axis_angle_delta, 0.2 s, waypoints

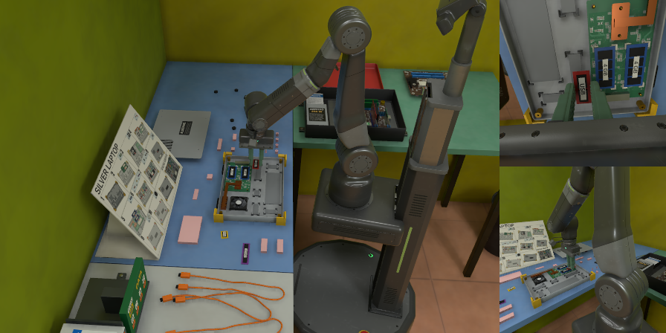R 384 34 61, 1 -1 -100, 98 17 1, 20. Base. Camera 95 1314 1151, 18 -74 -65, -97 -24 0

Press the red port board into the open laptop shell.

position: -1.3 5.5 0.1; rotation: 0.96 0.27 0.03 0.5; gripper: 0.0
base: 0.0 0.0 0.0
